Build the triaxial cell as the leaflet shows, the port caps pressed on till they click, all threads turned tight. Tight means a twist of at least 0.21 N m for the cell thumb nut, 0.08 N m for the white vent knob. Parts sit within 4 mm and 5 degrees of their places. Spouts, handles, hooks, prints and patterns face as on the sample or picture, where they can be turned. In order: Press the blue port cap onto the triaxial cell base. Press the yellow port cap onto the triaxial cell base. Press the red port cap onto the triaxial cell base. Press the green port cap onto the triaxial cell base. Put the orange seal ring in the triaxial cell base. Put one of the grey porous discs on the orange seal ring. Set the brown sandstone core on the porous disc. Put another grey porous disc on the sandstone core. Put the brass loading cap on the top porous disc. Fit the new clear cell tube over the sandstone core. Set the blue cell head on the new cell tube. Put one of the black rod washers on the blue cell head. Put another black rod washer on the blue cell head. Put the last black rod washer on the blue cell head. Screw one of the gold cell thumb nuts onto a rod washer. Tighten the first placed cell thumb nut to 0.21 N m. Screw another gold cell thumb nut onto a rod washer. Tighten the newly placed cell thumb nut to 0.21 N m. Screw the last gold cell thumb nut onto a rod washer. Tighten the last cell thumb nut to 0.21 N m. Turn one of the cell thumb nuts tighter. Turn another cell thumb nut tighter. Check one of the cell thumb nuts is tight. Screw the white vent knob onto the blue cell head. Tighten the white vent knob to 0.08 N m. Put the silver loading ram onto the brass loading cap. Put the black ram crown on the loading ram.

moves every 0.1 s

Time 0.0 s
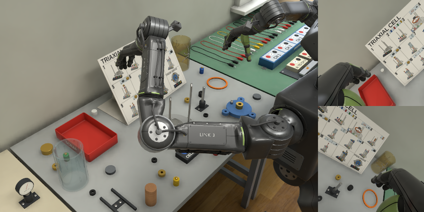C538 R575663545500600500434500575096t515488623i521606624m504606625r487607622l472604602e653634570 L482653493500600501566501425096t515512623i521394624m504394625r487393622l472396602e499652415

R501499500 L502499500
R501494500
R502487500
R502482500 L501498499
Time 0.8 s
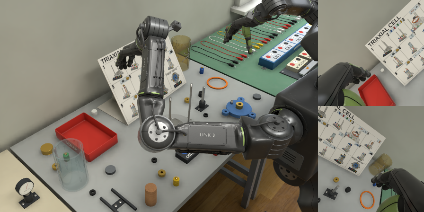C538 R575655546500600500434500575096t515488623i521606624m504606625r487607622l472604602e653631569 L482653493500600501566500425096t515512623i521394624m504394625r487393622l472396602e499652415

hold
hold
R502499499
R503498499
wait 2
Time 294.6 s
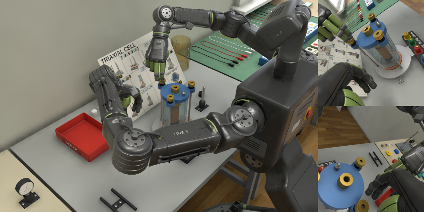C538 R501678525499600498479498402031t515525624i523571625m506572625r490540565l478539559e574646570 L475689483502600500448501415039t515480624i524427625m506426626r491460566l479461559e485648396

R502518500t500506499i500498500m500497500r500500499l501500499
R502511500t499497500i500499500m500499500r500500501l500500501
R502505500
R502501499t500496501
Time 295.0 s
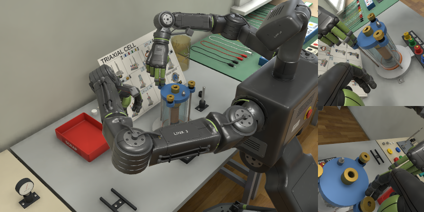C538 R501683525498600499479498402031t515524624i524570625m506570625r490540566l478539560e575649572 L475689483502600500448501415039t515480624i524427625m506426626r491460566l479461559e485648396

hold
hold
R501498500500501501500t500506500i500496500m500496500
R501499500500503501500
R502499500500507500500t500506500m500496501
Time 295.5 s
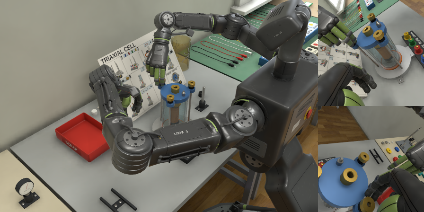C538 R501682525497600499477498403026t515526625i524567625m506567625r490540566l478539560e575649572 L475689483502600500448501415039t515480624i524427625m506426626r491460566l479461559e485648396

R502499499500512500500t500500499i500496500m500496500
R502499499501521501500i500496500m500495500e514490510
R502499500501530501500t501500500i500498500m500495500
R502499500501538501500t501500500i500502500m500495500
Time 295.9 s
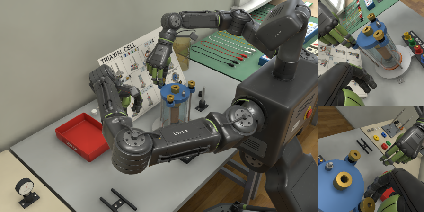C538 R501682525497600500448498414023t514525624i524564625m506563626r490540566l478539560e581645577 L475689483502600500448501415039t515480624i524427625m506426626r491460566l479461559e485648396

R502499500501542501500t501509498i499496499m500497498r500500499l501500499e522469506
R502499501501543501500t502519495i499491498m499493496r500500497l501500497e518457497
R502498500501541501500t503526491i498487496m499489494
R502498500501540502500t504524492r500500497l501500497e505457481
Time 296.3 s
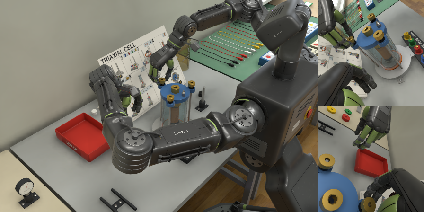C538 R501682525497600502409499460020t514528624i524564625m506562625r490540563l479539557e589629576 L475689483502600500448501415039t515480624i524427625m506426626r491460566l479461559e485648396

R502498500500540502500t504522493r500500497l501500497
R501498500500540501500t504524492i498487496m500488495
R501498500501537501500r500500497l500500498
R501498499501531501500r500500497l500500498e488480473
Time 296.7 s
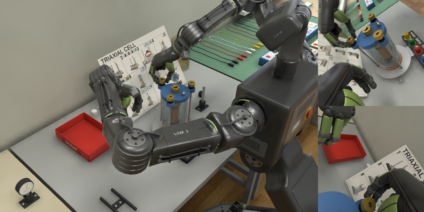C538 R501683524498600503401498515019t514528624i524564625m506562625r490540560l479539554e587616566 L475689483502600500448501415039t515480624i524427625m506426626r491460566l479461559e485648396

R501498499500518501500l500500498
R501498500500506500500
Rr499501498l500501499
Rt504520494i498489497m499490496l500501499
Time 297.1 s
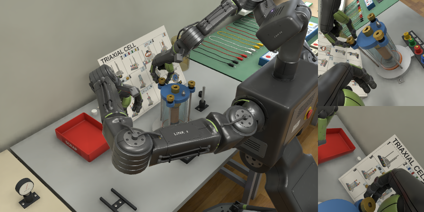C538 R501683524499600503405498530019t513528624i524563625m506562625r490540558l479540552e585613561 L475689483502600500448501415039t515480624i524427625m506426626r491460566l479461559e485648396

Rt504517495i499491497m499491496
Rr500502499l500501499
R502498499
Rl500501499
hold
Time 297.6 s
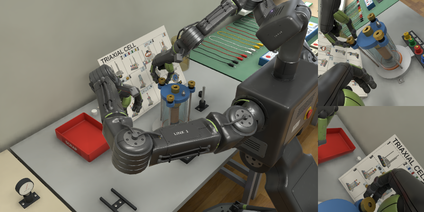C538 R501683524499600503405498530019t514528624i524564625m505562625r490542556l478541551e585613561 L475689483502600500448501415039t515480624i524427625m506426626r491460566l479461559e485648396

Rt503518495i498490497r500501499
Rt503519495i498489497m500490496
Rt503521494
Rt502510497i499494498m500495498
R501498499500498500500t500499500i500501500m500500499r500499500
R501498499499495500500t500497500i500502500m500502500
R501497499499490500500t500496500i500504500m500504500
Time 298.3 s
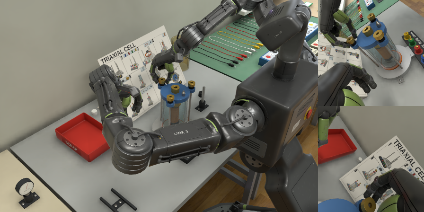C538 R501683524499600502404498527023t513526624i524565625m505564625r490542556l478542551e586613562 L475689483502600500448501415039t515480624i524427625m506426626r491460566l479461559e485648396

R502498500498482500500t501497500i500504500m500504500
R502499501498474499500
R501500501498467498500i500502500m500503500r500499502l500499501
R501500500497463499500r500499504l501497503
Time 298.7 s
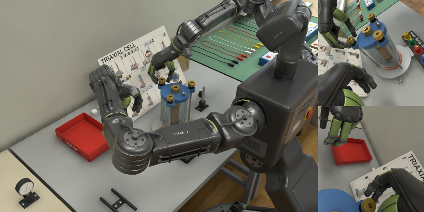C538 R501682524499600500400499491030t514523624i524569625m505568625r490542556l478541551e589621571 L475689483502600500448501415039t515480624i524427625m506426626r491460566l479461559e485648396

R501499499497460499500t501500500m501502500r500499507l501498505e496554526
R500499500498457499500i499501500e485569519
R500500501499456500500e479565506
R501500501499460500500r500500502l500501503
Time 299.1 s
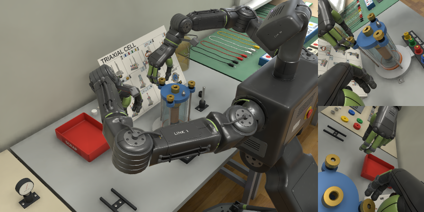C538 R501682524500600497424498435031t515523624i524570625m506570625r490541563l479539556e584647579 L475689483502600500448501415039t515480624i524427625m506426626r491460566l479461559e485648396

R502499500499466500500r500500502
R502498499499479500500t500501500l500500502
R502499499500492500500r500500502l500500501
Rl500500501
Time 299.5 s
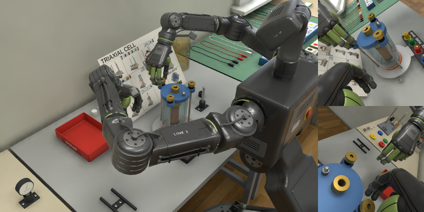C538 R501682524501600497449498414032t515523624i523570625m506570625r490541565l478540558e579652576 L475689483502600500448501415039t515480624i524427625m506426626r491460566l479461559e485648396

Rl500500501
hold
hold
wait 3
R502499502500501500500t500499500i500495500m500495500
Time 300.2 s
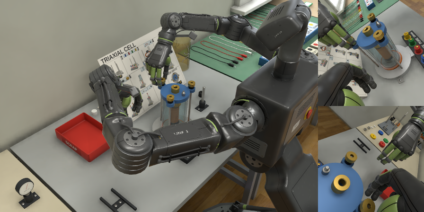C538 R501682524501600497449498414031t515524624i523570625m506570625r490541566l478540559e578652576 L475689483502600500448501415039t515480624i524427625m506426626r491460566l479461559e485648396

R502499502500503500500
R502499502501506501500i500495500m500495500
R502499501501509501500i500495500m500495500
R502499500501512500500i500497500m500495500
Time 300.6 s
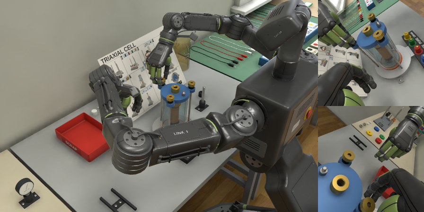C538 R501682525500600498441499419027t515523624i524565626m506565626r490541566l478540559e580651577 L475689483502600500448501415039t515480624i524427625m506426626r491460566l479461559e485648396

R502499500500513500500t500503500i500498499m500498499
R502500501500514500500t501515497i499493498m499494497r500500498l501500499
R502500502501514500500t502527492i498488496m499488494r500500497l501500497
R502499501501514501500t504534487i497483494m499484492
